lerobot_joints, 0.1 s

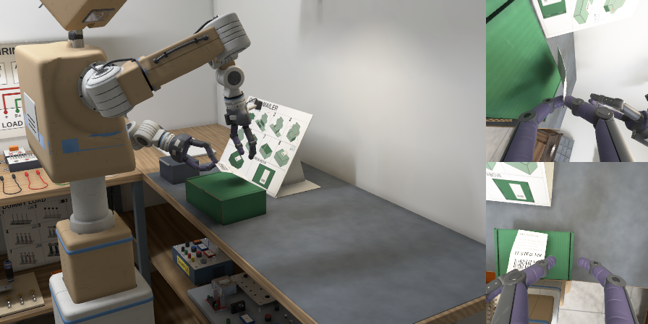R joints 114 12 -114 97 -67 9 -100, 441 -135 205, 20 1 -98, 6 -100 0, 34, tips 0 -25 146, 0 25 147. L joints 39 29 -90 118 25 -41 -133, 389 -23 156, 66 -68 -33, 35 -11 93, 0, tips 0 2 143, 0 -8 144. Torso joints 580. Base. Camera -289 -1464 659, 45 84 -30, 88 -48 -2
{"right_j1.pos": 114.2, "right_j2.pos": 12.2, "right_j3.pos": -113.5, "right_j4.pos": 96.6, "right_j5.pos": -67.1, "right_j6.pos": 9.4, "right_j7.pos": -99.5, "right_grip.pos": 27, "right_thumb_x.pos": 0.0, "right_thumb_y.pos": -25.4, "right_thumb_z.pos": 146.1, "right_index_x.pos": 0.0, "right_index_y.pos": 24.8, "right_index_z.pos": 146.8, "left_j1.pos": 38.7, "left_j2.pos": 29.1, "left_j3.pos": -90.0, "left_j4.pos": 118.5, "left_j5.pos": 24.7, "left_j6.pos": -41.2, "left_j7.pos": -133.2, "left_grip.pos": 0, "left_thumb_x.pos": 0.0, "left_thumb_y.pos": 2.1, "left_thumb_z.pos": 143.2, "left_index_x.pos": 0.0, "left_index_y.pos": -8.3, "left_index_z.pos": 144.0, "t1.pos": 580.3, "forward.pos": 0.0, "left.pos": 0.0, "turn_left.pos": 0.0}

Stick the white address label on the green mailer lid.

{"right_j1.pos": 114.1, "right_j2.pos": 12.2, "right_j3.pos": -113.6, "right_j4.pos": 96.6, "right_j5.pos": -67.1, "right_j6.pos": 9.3, "right_j7.pos": -99.6, "right_grip.pos": 27, "right_thumb_x.pos": 0.0, "right_thumb_y.pos": -25.8, "right_thumb_z.pos": 146.2, "right_index_x.pos": 0.0, "right_index_y.pos": 24.7, "right_index_z.pos": 146.7, "left_j1.pos": 36.9, "left_j2.pos": 25.1, "left_j3.pos": -90.4, "left_j4.pos": 117.1, "left_j5.pos": 28.7, "left_j6.pos": -43.5, "left_j7.pos": -137.3, "left_grip.pos": 0, "left_thumb_x.pos": 0.0, "left_thumb_y.pos": -18.2, "left_thumb_z.pos": 129.8, "left_index_x.pos": 0.0, "left_index_y.pos": 22.1, "left_index_z.pos": 124.5, "t1.pos": 580.3, "forward.pos": 0.1, "left.pos": -0.1, "turn_left.pos": 0.0}
